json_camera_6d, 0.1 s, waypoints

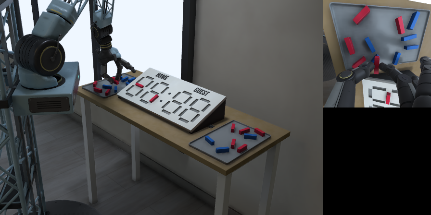R -250 -154 2063, 16 83 53, 74 -46 50, 10, tips 0 -19 176, 30 116 164, 0 14 179, -30 111 167. Base. Camera 822, 1 -90 -43
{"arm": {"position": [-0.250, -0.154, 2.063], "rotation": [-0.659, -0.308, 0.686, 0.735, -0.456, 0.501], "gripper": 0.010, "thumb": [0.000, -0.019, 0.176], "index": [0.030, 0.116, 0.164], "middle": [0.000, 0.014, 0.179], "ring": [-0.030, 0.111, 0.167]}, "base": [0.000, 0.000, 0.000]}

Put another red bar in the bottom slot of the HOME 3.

{"arm": {"position": [-0.219, -0.134, 2.007], "rotation": [-0.657, -0.285, 0.698, 0.710, -0.545, 0.445], "gripper": 0.000, "thumb": [0.000, -0.016, 0.175], "index": [0.030, 0.111, 0.168], "middle": [0.000, 0.009, 0.176], "ring": [-0.030, 0.111, 0.167]}, "base": [0.000, 0.000, 0.001]}
